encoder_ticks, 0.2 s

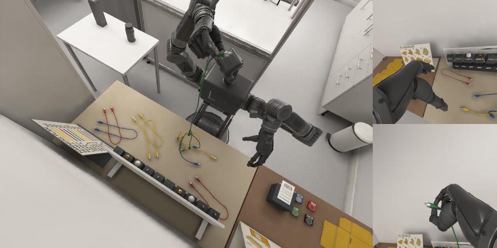R joints 158 12 -59 44 -97 68 -106, 446 -8 772, 40 86 -32, 86 -23 46, 2, tips 17 34 106, 18 56 109, 6 45 63, -10 43 56, -22 42 51. L joints 148 50 -83 100 -88 110 -93, 451 243 388, 16 -22 -96, -82 -57 0, 96, tips 15 12 123, 21 -106 124, 4 -106 125, -13 -107 122, -28 -104 102. Torso joints 174. Base. Camera 820 73 1105, -42 -16 -89, -51 85 9
3845,2181,1372,2554,948,2821,847,2,17,34,106,18,56,109,6,45,63,-10,43,56,-22,42,51,3736,2614,1100,3184,1048,3297,985,96,15,12,123,21,-106,124,4,-106,125,-13,-107,122,-28,-104,102,174,0,0,2048

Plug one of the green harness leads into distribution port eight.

3892,2098,1382,2386,964,2822,766,0,19,52,95,23,36,93,6,45,63,-10,43,56,-22,42,51,3736,2615,1100,3185,1048,3297,986,96,15,12,123,21,-106,124,4,-106,125,-13,-107,122,-28,-104,102,174,0,0,2048
